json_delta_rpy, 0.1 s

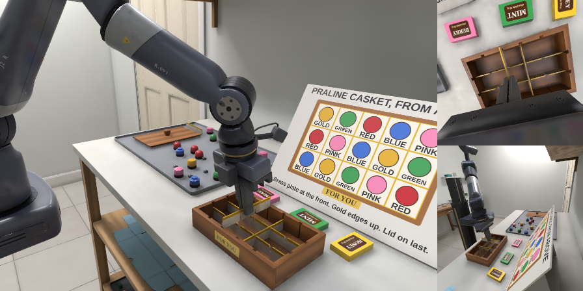R 418 -406 69, 18 -1 -98, -8 -100 0, 1. Base. Camera 9 -754 393, 65 68 -34, 72 -69 1

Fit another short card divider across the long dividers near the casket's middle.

{"arm": {"position": {"x": -1.0, "y": 0.2, "z": -0.7}, "grip": 0.00}}
